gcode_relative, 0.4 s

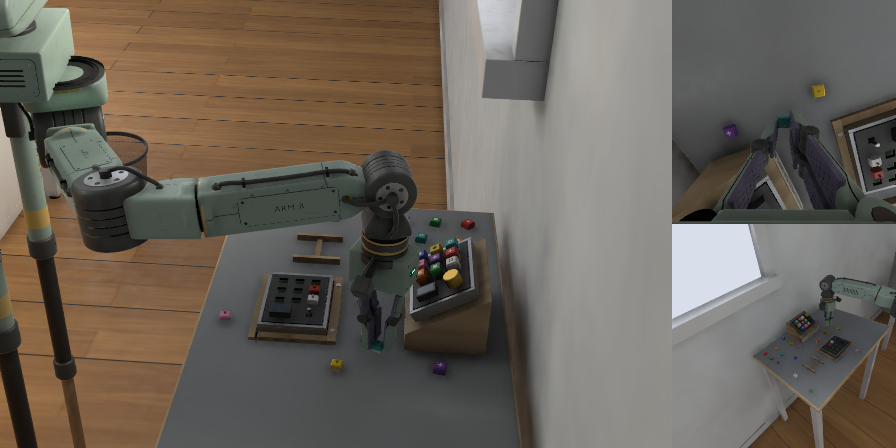R 717 -342 855, 0 0 -100, -88 47 0, 15. Base. Camera 603 -1417 1694, 4 85 -52, 100 -3 2

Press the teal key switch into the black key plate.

G91 G1 X-39.3 Y78.6 Z18.6 A-0.2 B-0.2 C9.3 S8.9
